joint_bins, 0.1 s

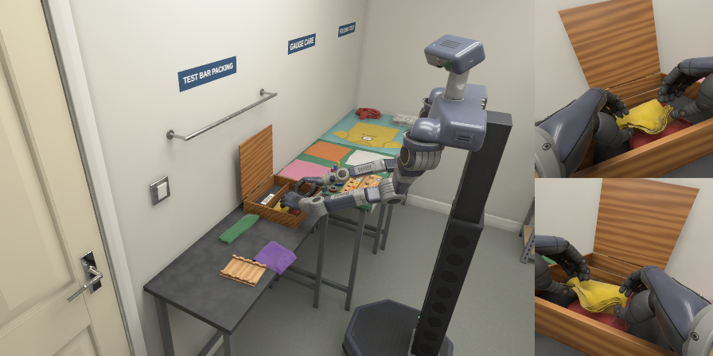R joints 40 26 -74 60 69 -2 -15, 611 -82 862, 39 47 -79, 90 -1 44, 25, tips 15 27 124, 21 67 125, 4 67 125, -12 67 122, -28 69 109. L joints -56 36 89 58 48 -35 -76, 611 21 862, 39 -47 -79, -90 0 -44, 25, tips 15 -27 125, 21 -67 126, 4 -67 126, -13 -67 122, -28 -69 109. Torso joints 707. Base. Camera 11 1412 1831, 41 -78 -48, -88 -47 1

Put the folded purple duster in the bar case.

129 120 140 134 115 118 129 69 128 128 128 128 128 128 128 128 128 128 128 128 128 128 128 124 127 130 134 123 126 136 70 128 128 128 128 128 128 128 128 128 128 128 128 128 128 128 128 128 128 128
